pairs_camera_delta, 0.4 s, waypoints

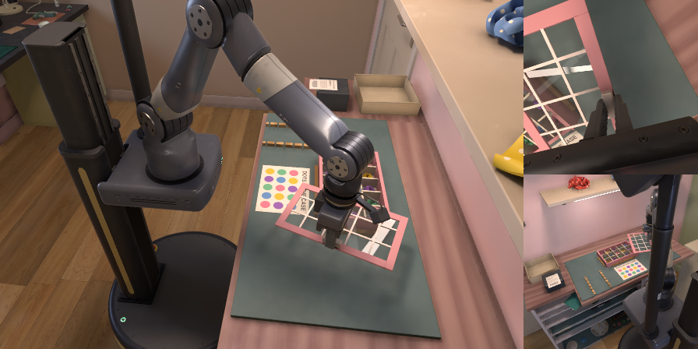R 149 137 795, 0 75 66, -47 58 -67, 13. Base. Camera 734, 0 -75 -66

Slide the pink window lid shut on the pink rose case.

position x=-70 y=-72 z=+81 rotation rx=+0.7 ry=+21.8 rz=+19.6 grip=-5 | base forward=+0 left=+0 turn_left=+0.0
